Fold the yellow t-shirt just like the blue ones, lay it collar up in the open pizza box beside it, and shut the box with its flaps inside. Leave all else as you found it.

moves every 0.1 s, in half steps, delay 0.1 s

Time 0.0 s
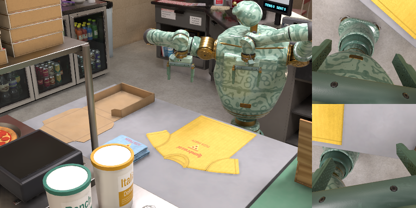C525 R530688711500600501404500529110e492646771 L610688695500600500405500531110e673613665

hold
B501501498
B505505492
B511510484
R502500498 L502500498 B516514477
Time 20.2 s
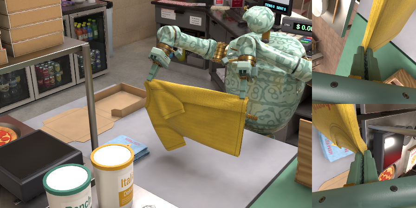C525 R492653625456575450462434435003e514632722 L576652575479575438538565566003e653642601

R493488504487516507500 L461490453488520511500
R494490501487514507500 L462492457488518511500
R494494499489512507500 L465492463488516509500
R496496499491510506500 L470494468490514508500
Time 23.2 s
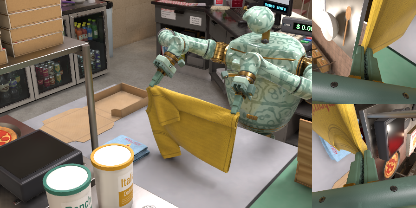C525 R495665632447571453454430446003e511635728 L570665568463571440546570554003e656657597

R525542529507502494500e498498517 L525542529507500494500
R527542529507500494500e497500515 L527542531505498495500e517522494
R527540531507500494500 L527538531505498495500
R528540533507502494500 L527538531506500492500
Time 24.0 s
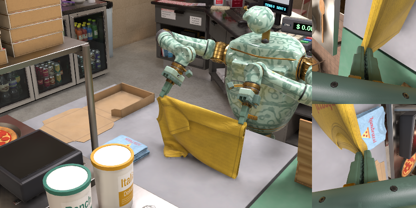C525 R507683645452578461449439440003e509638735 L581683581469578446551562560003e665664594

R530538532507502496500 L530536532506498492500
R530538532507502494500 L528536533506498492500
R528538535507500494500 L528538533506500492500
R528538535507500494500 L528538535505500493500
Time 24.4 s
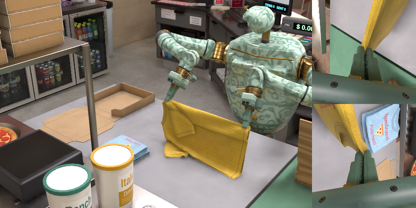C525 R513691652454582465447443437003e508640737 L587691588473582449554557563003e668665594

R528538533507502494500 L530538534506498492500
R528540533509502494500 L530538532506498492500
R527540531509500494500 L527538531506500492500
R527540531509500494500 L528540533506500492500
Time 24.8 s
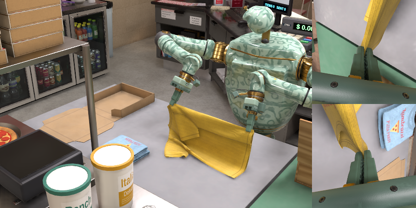C525 R519700659457585470444449435003e508642738 L593699595478585452556551565003e671666594

R528540533509502494500 L528540533508500492500
R528540533509502494500 L528540533508500492500
R527540531511500493500 L527540531508498492500e504516501
R527542531511500493500 L525542531508498490500e502518502
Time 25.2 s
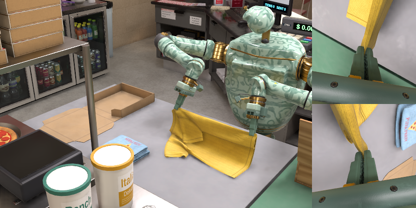C525 R524709666460589477442456432003e507644738 L599708602483589457558544568003e673669593

R527542531511502493500 L525542531508500490500
R528542533511502493500 L528540533508500490500
R528542533511500493500 L528540533508500490500
R527540531511500493500 L528540533508498490500
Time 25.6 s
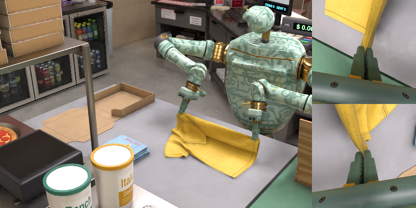C525 R530718672464592484439464429003e507647736 L605717608489592462561536571003e673672594

R527540531511500493500 L528540533510498490500
R528540533510502492500 L528540533510500490500
R530540534512502491500 L528538533510500490500
R530538534513500493500 L530538534508500490500
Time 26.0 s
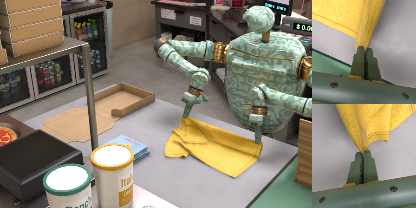C525 R536727679469595492437473427003e506651734 L610726615497595468563527573003e674675594

R530536534513500493500e500508484 L531536536508500490500
R531536536513500493500 L531534536510498490500
R528532533511500493500 L528532535510500490500e499520504
R527528531509500494500 L525528531508500490500e499522504
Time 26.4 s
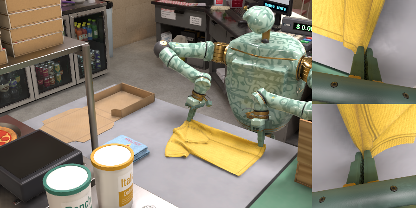C525 R542734687474596500436483425003e506653731 L617734623504597474564517575003e674679595

R524522525509500494500 L522522526506500490500
R519516520507500494500 L519516520505500493500
R512510516505500497500 L514510515505500495500
R507506511503500497500 L508506508
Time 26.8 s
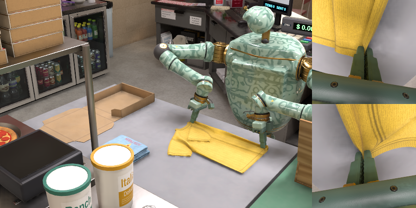C525 R546738691477597505436489424003e506656729 L621737627509597478565511575003e673681596

L505504503
L502502502
R502500500
hold
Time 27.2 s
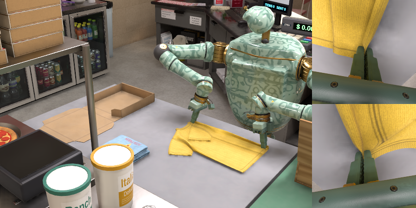C525 R546739691478597506436490424003e506656730 L621738628509597479565511575003e674681596

R500500500500500500510 L500500500500500500510
R500500502500500500504 L500500502500500500504
L500500502502500500500
R503498503502500500510 L503498503502500498507
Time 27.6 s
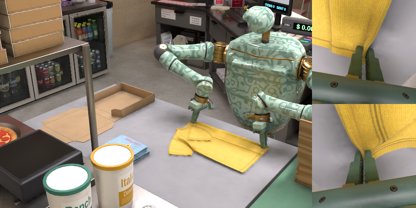C525 R546739692478597506436490424005e506656729 L621738628509597479565510575005e674681596

R503496503503502497522 L505496503503498497522
R503494503503502497500 L503494503
R503486503503500497509 L502486502503500497509
R502462502503500497500 L500462502503500497500
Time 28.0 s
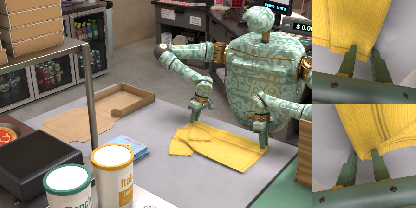C525 R547737692479598508435493424036e507655730 L622737628511598481565507576036e673680595

R499438496503500497500 L498438498503500497500
R492440475501500494500 L487442487506500499500
R483456451500500492503 L475458471509500502500
R476474431498500492500 L468476458509500504500e510502500
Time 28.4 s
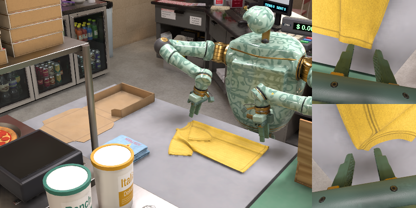C525 R545726687483598509435496424039e507647731 L619726625512598485565504576036e673671594

R475482426498500492500 L465484453509500504503e506510501
R473486426496500491500 L465490453507500505500e502512502
R473488426496498491500 L463490453507500505500
R471490426496498493500 L463492455505500505500
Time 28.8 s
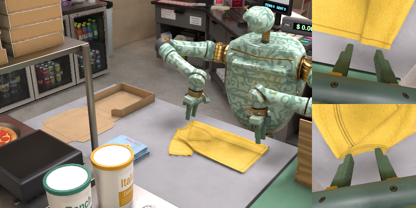C525 R540723671490599507435499424039e508647726 L611723615509599492565501576039e674673594

R473492424495500495500 L463494455505500505500
R473494424495500495500 L463496455505502505500
R471498426495500495500 L463498455505502505500
R469502427495500495500 L465502454503500505500
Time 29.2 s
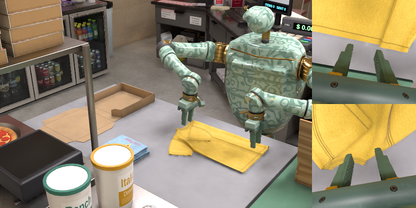C525 R534722654495600505435501424039e510649717 L603722605506600496565499576039e671675595

R469506427495500497500 L466508456503500505500
R469514427495500497500 L466512456501500506500e477526509
R469518427 L464518457501500506500
R470522429496500499500 L466524458
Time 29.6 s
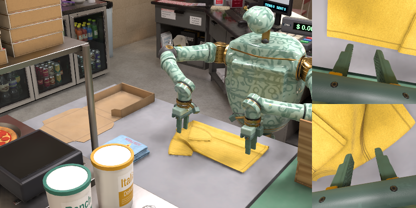C525 R527724638498600503435501424039e514654707 L595725596502600499565500576039e666679596

R471526433496500499500 L467526460501500504500
R472528441 L472526465
R476526448496500501500 L475526471500500502500
R484518465 L483518479500500502500
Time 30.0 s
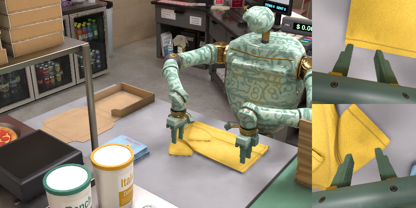C525 R522730625500600501435501424039e520661696 L589730588501600500565499576039e660683599

R489512480498500500500 L490510490
R496506491 L495504497
hold
hold
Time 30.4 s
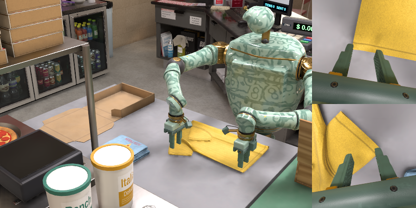C525 R521732622500600500435500424039e522663693 L587732586500600500565500576039e658684600

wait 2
R500498502
R500502502 L500502502
R502506502 L501506504
R502514502 L500510508
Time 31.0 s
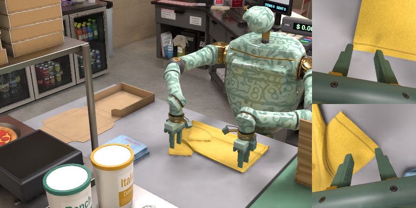C525 R520732622500600500435500424039e522663693 L587732586500600500565500576039e658685600

R505520503 L498516511
R503522503 L498520511
R503524503 L500522508
R502524502 L499522506
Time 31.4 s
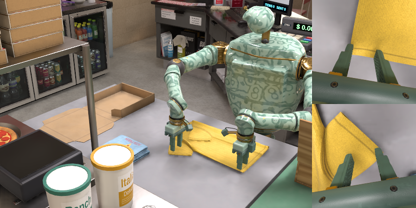C525 R521737623500600500435500424039e522666693 L587736588500600500565500576039e658687601

R502520502 L500520502
R500514500 L500516500
R500510502 L502510502500500500497
L502512502
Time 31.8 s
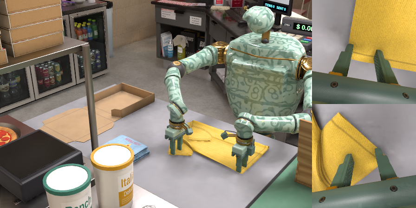C525 R521740623500600500435500424039e523668693 L587739588500600500565500576038e658688601

hold
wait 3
R500508500500500500493 L502512500500500500495
hold
hold
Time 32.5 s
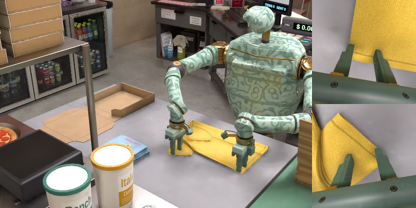C525 R521740623500600499435500424039e523668693 L587739589499600500565501576031e658689601

R500508500502500500504
Re503496497
hold
hold
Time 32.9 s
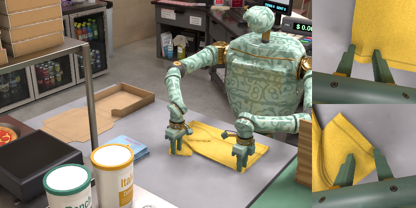C525 R522740623500600500435500424033e523667693 L587739589499600500565501576031e658688602

R498506500
R498506500500500500493 L502512500500498498494
hold
hold
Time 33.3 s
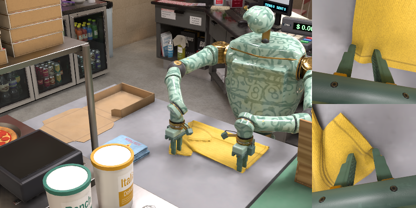C525 R521740623500600500435500424026e523667693 L587739589500600499565501576026e658688601

hold
R498506500500500500495 L500512500502500500494
hold
hold
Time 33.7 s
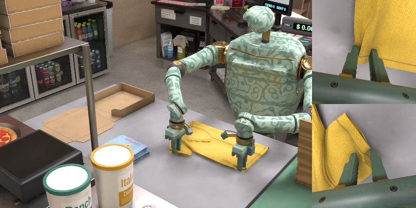C525 R521740623500600499435500424021e523667693 L587739589500600500565500576020e658688602

L502512500
R500508500500500502493 L502512500500500500495
hold
hold
hold
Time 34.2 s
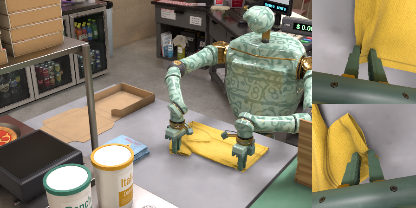C525 R521740623499600499435499424015e523667693 L587739589499600500565500576015e658688601

R498506500502500500495 L502512500500500498494
hold
hold
hold
